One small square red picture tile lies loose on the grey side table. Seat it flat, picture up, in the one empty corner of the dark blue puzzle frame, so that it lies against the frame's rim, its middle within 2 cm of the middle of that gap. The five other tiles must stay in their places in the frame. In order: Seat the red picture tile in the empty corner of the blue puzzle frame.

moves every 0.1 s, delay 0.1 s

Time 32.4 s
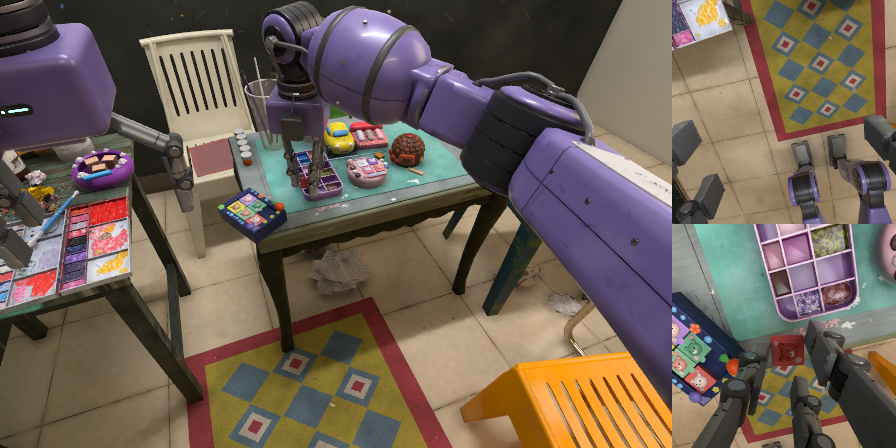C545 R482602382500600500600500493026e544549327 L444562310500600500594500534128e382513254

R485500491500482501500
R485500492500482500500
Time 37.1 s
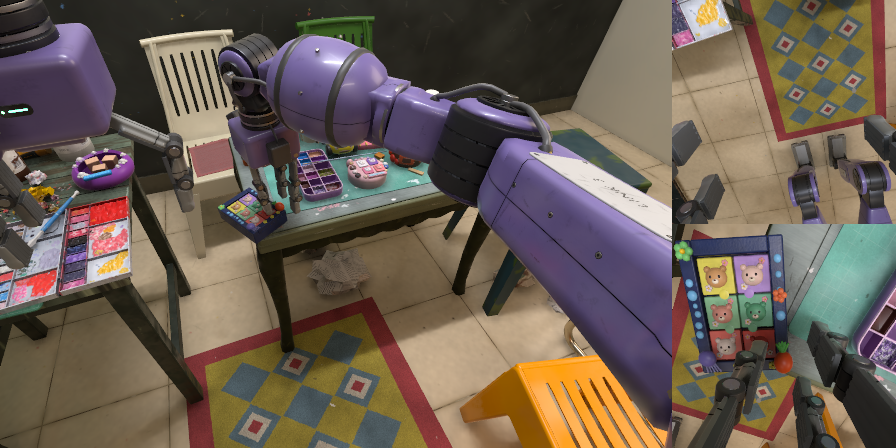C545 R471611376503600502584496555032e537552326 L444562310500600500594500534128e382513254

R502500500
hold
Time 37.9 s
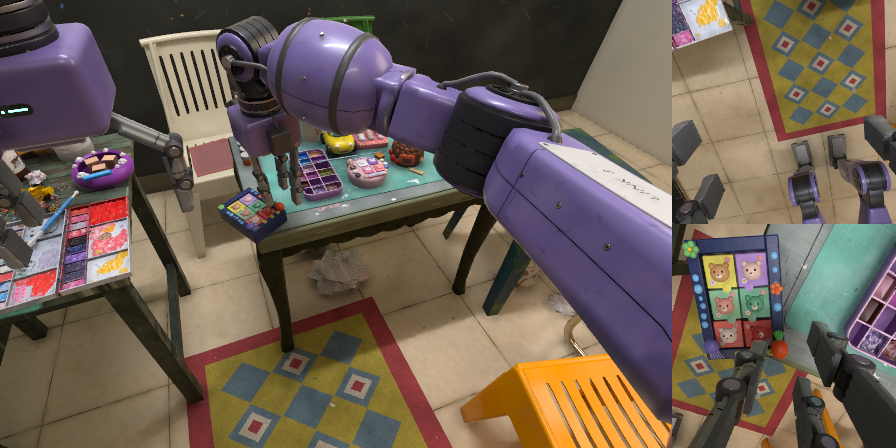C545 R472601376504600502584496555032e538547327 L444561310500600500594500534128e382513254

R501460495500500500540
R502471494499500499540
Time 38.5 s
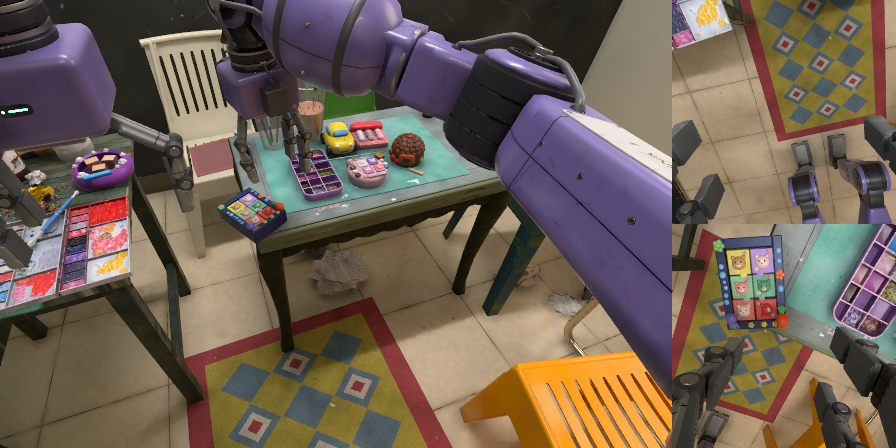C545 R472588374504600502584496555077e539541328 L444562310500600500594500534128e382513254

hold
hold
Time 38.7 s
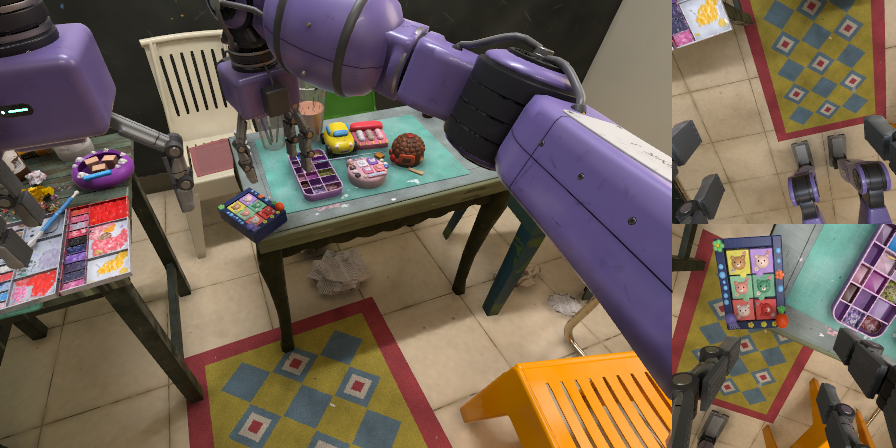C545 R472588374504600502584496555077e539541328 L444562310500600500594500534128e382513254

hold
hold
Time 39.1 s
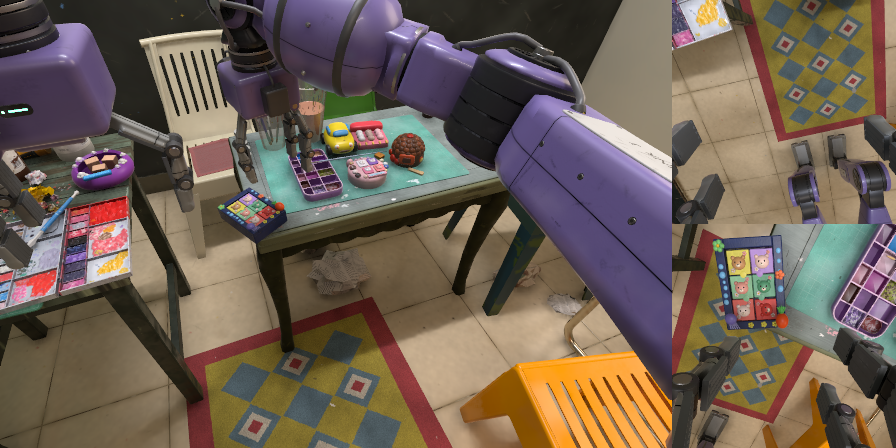C545 R472588374504600502584496555077e539541328 L444562310500600500594500534128e382513254

hold
hold
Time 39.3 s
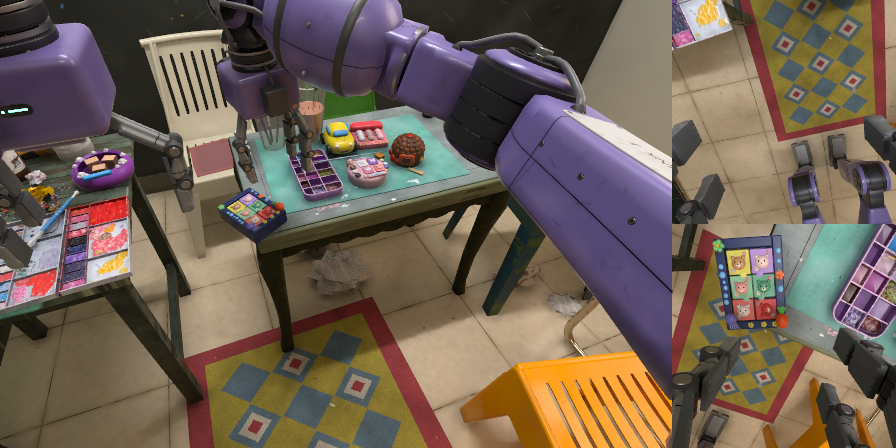C545 R472588374504600502584496555077e539541328 L444562310500600500594500534128e382513254

done
